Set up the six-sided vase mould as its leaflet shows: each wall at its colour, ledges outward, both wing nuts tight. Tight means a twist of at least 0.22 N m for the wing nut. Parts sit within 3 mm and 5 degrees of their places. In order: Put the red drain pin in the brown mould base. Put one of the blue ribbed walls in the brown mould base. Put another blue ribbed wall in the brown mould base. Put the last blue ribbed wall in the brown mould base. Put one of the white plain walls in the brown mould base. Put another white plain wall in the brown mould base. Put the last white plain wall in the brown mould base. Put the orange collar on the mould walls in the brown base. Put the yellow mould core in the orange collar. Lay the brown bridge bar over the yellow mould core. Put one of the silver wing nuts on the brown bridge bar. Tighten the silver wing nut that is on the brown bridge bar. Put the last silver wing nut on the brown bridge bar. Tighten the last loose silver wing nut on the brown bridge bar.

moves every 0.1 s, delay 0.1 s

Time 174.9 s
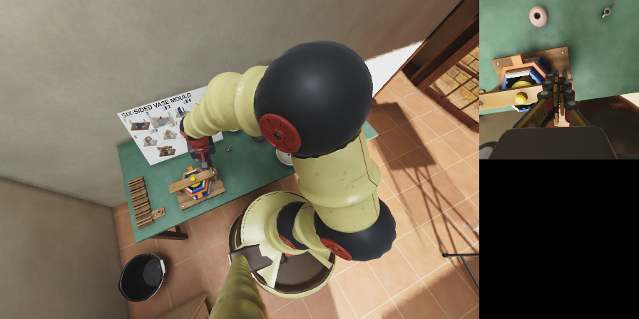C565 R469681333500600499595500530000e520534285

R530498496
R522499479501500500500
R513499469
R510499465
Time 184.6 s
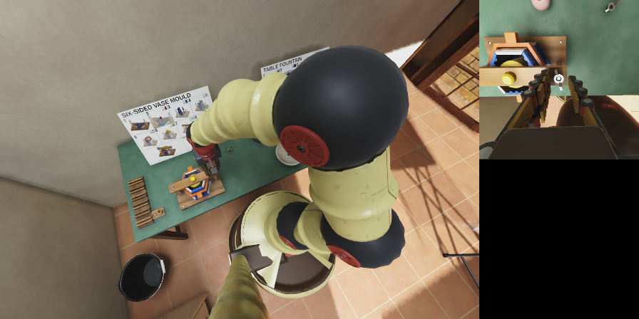C565 R471683324500600500589500546032e522533282

hold
R502499499
hold
hold
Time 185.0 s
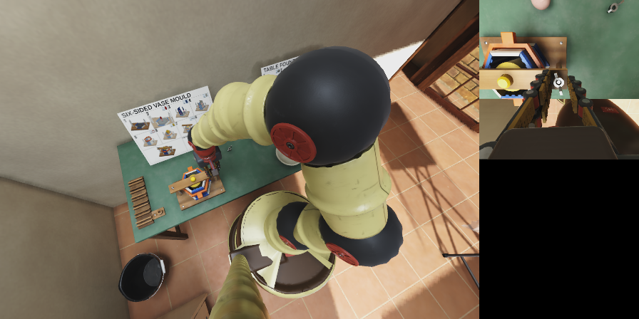C565 R472685324500600500589500546021e521534282

hold
hold
hold
hold
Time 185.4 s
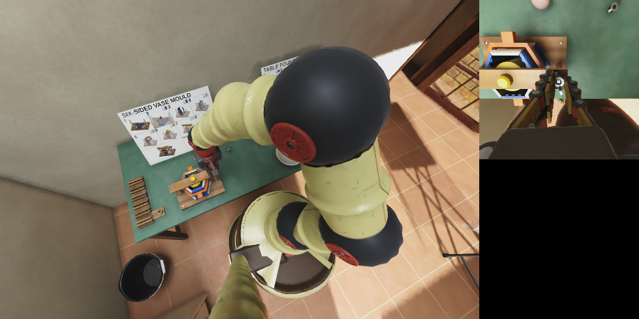C565 R472685324500600500589500546016e521534282

R501498500500516500500
R501498500499533500500
R501498500499543500500
R501498500500543501500
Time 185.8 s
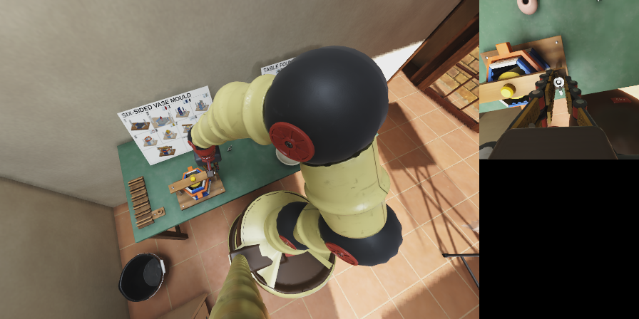C565 R471685324500600499599500512016e521534283

R501498500501543500500
R501498500500543500500
R501499500500544500500
R501499500500544500500
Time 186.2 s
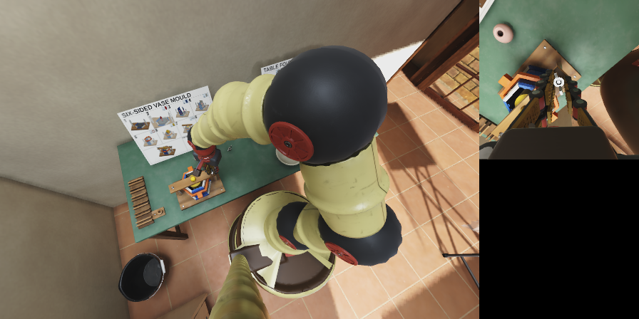C565 R471685324500600499589500455016e521534283

R501499500500543500500
R502499500500543500500
R502499500500543500500
R502499500500542500500
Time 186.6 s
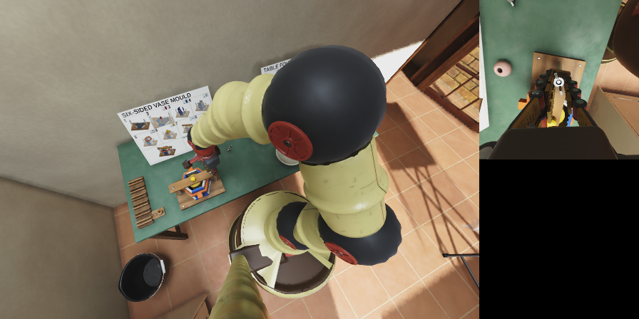C565 R471685324500600500549500413016e521534283

R502499500500537500500
R502499500500532500500
R502499500500528500500
R501499500500527500500
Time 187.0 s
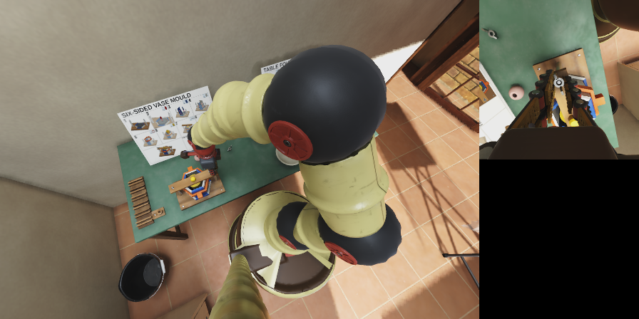C565 R471685324500600500505500400016e521534283

R501499500500527500500
R501499500500526500500
R502499500501518500500
hold
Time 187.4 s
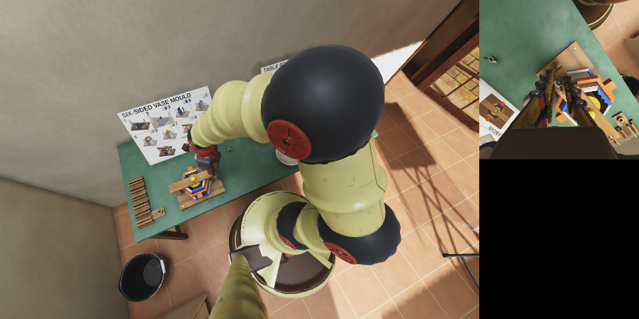C565 R471685325500600499473499404016e521534283

R502499499
hold
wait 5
R502499499501505500500
R502499499500508500500
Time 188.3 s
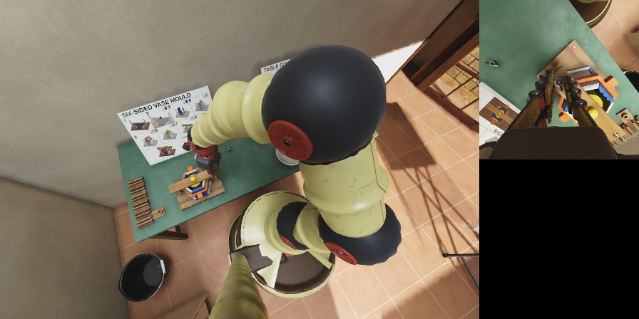C565 R471685324500600500472500404016e521534283

R502499499500507500500
hold
hold
hold
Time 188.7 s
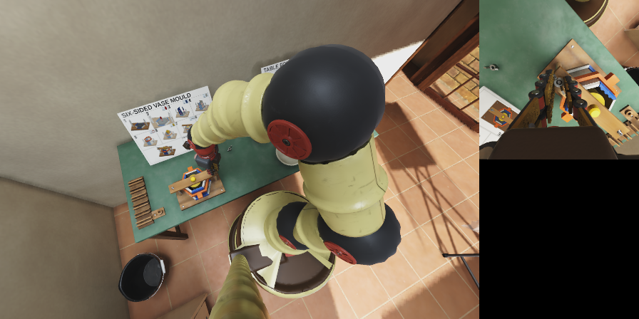C565 R471685324500600499466499406017e521534283

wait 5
R502499499501502500520
hold
hold
R501498499501501500500
hold
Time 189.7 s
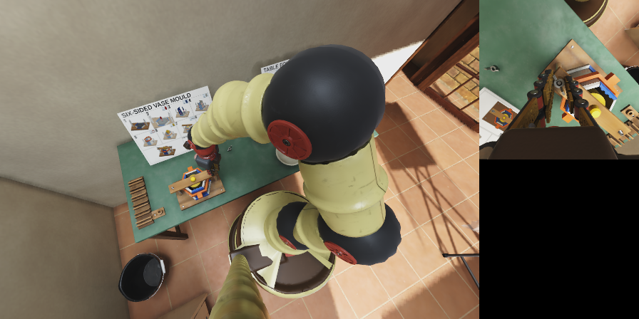C565 R471685324500600499465500406026e521534283

hold
R501499500
hold
hold
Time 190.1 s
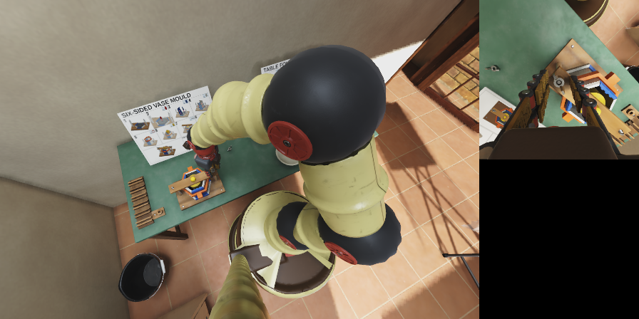C565 R471685325500600500465500406037e521534283

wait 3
R502498499
hold
hold
R502499499
hold
hold
R501486499
R502473501500498500496
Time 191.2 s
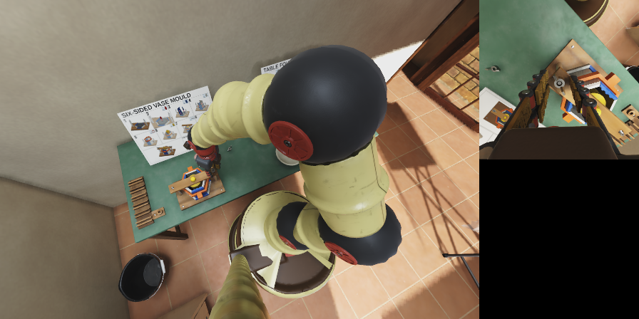C565 R471685324500600500465500406037e522533282

R507468516500490500500
R513474532500480500500
R518487547500472500506
R519498554501468500500
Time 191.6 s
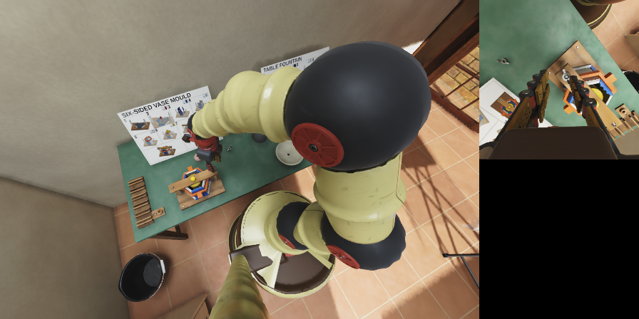C565 R474674333499600499482499402034e526531283

R521509554501465499500
R520516551502463499500
R519524547502461499500
R518532543502461499500
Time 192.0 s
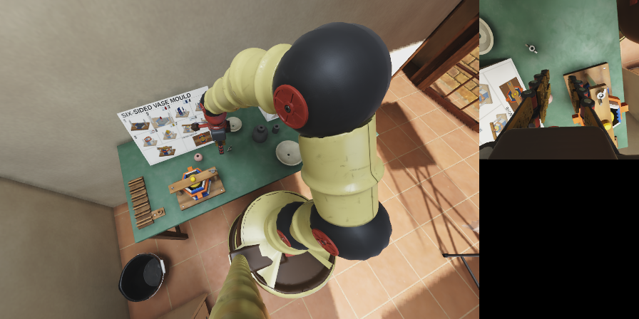C565 R480678351499600499524499403033e523534291

R515541536502462500500
R512547528502464500500
R508550518502469500500
R506549510502474500500
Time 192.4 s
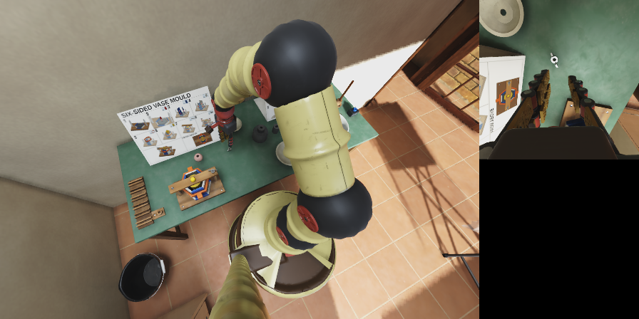C565 R486695367500600499573499431033e517546312

R503539504502482500500
R502528501501489500500
R501513500501495500500
hold
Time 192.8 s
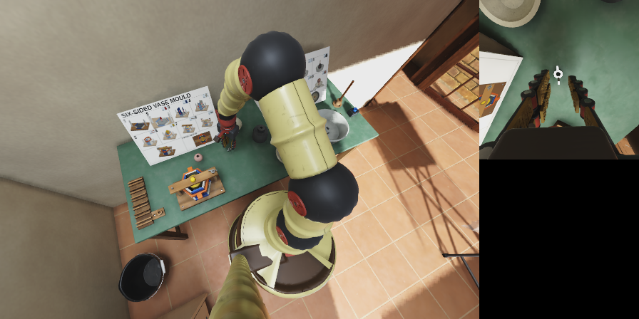C565 R487710368500600499586500449033e514553319

hold
hold
hold
R500507500
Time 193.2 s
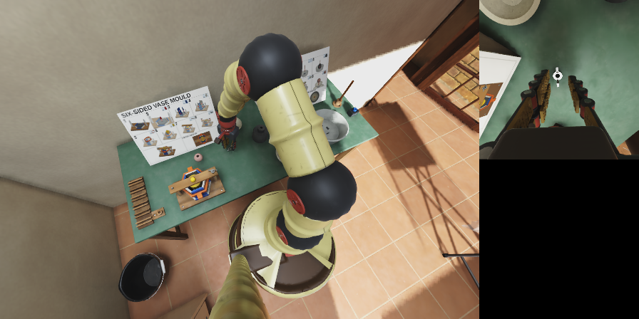C565 R487711369500600500586500450033e513553319

R499514501500499500500
R500519500
R500515500
R501509498
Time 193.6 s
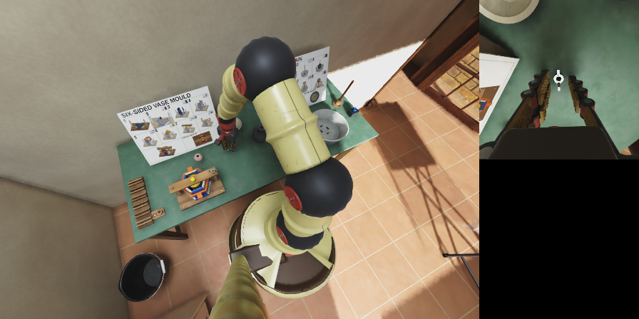C565 R486716369500600499587499451033e511557323

hold
hold
hold
hold
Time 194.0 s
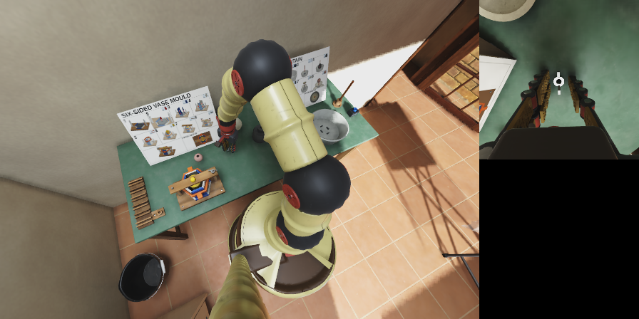C565 R486718369500600500587500451033e511558323

R501499500500500500475
hold
hold
hold
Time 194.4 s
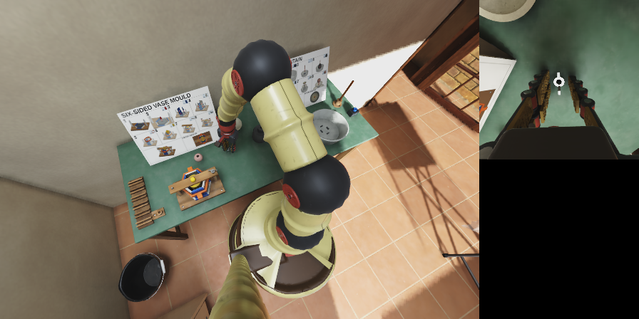C565 R486718369500600500587500451033e511558323

hold
hold
hold
hold
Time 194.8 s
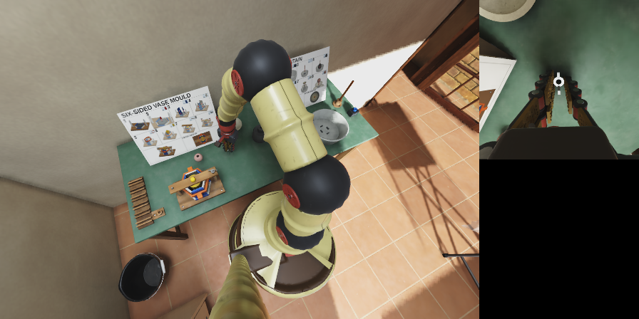C565 R486718369500600500587500451017e511558323

hold
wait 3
R501483499501495500500
R500466497501488500500
R496449494501477501500
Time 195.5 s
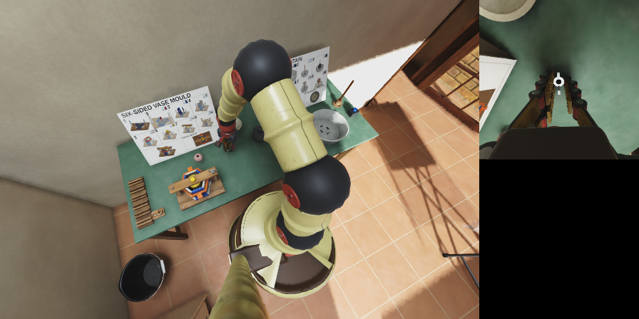C565 R486715368500600501589500454016e513554319

R491444487499468500500
R483444481499461500500
R478449475499457499500
R473457469500455499500
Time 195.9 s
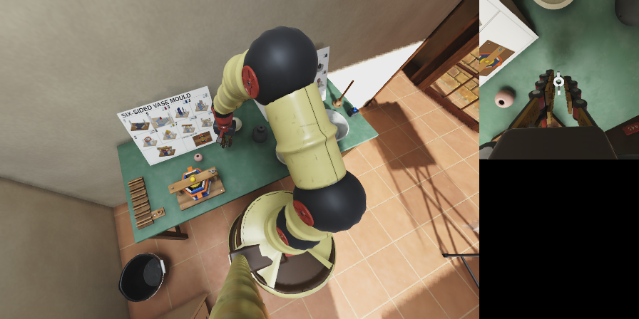C565 R481694363499600501600501498016e516542305

R469463466500453499500
R467471462499452500500
R467476462499452500500
R466481461499453500500
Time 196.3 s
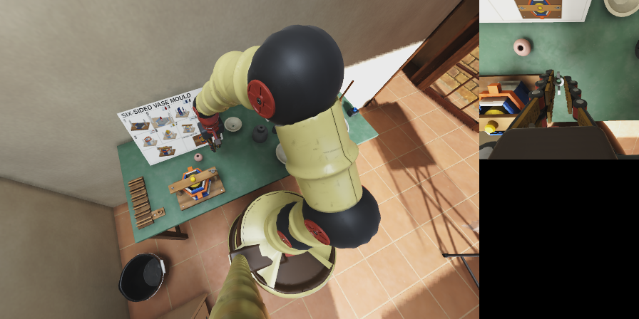C565 R469681350500600501581499558016e517536293

R465484460499453500500
R465488458499452500500
R464490458499452500500
R463492457499452500500
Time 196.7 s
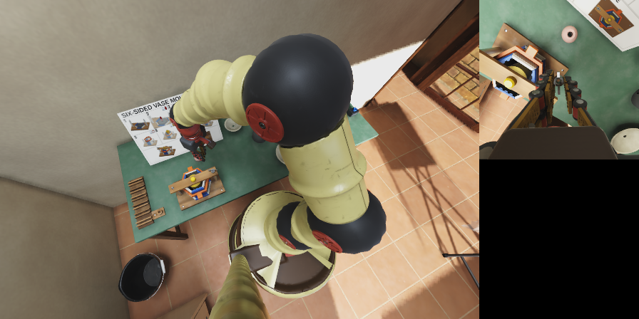C565 R456675334501600501529499596016e515534285

R461494456499452501500
R460497454499454501500
R459498454499456501500
R460499454499459500500
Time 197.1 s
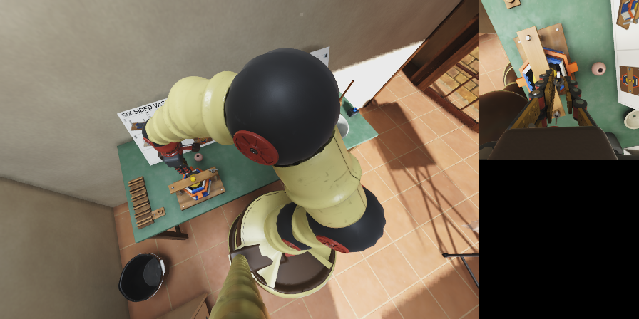C565 R440674317500600501467499594016e509535281

R462500456499464501500
R471505466499474501500
R482510478499484501500
R493508490499492501500
